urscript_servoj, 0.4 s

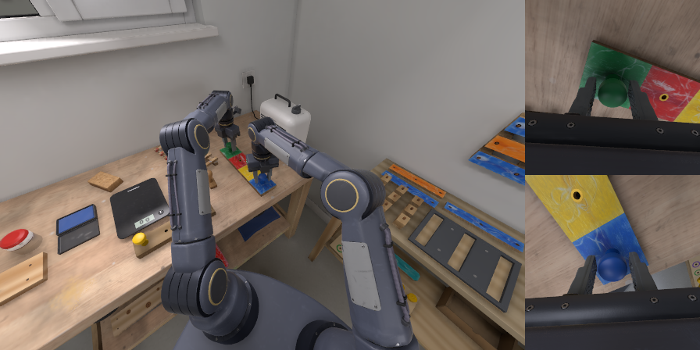R joints -42 69 17 45 -29 84 -160, 467 214 47, 0 0 -100, 60 -80 1, 42. L joints 16 46 -4 45 -16 82 149, 592 437 46, 0 0 -100, -24 -97 0, 42. Torso joints 443. Base. Camera 46 34 576, 62 26 -74, 39 -92 0
servoj([-0.7253, 1.1973, 0.2932, 0.7904, -0.5030, 1.4745, -2.7920]) # right
rq_move(158) # right
servoj([0.2757, 0.8020, -0.0683, 0.7926, -0.2845, 1.4367, 2.6011]) # left
rq_move(159) # left
set_torso([0.443])
set_base([0.000, 0.000, 0.0000])

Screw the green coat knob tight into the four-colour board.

servoj([-0.7258, 1.1974, 0.2881, 0.7904, -0.4939, 1.4723, -2.7573]) # right
rq_move(255) # right
servoj([0.2777, 0.8034, -0.0631, 0.7918, -0.2882, 1.4371, 2.5651]) # left
rq_move(255) # left
set_base([0.000, 0.000, -0.0003])
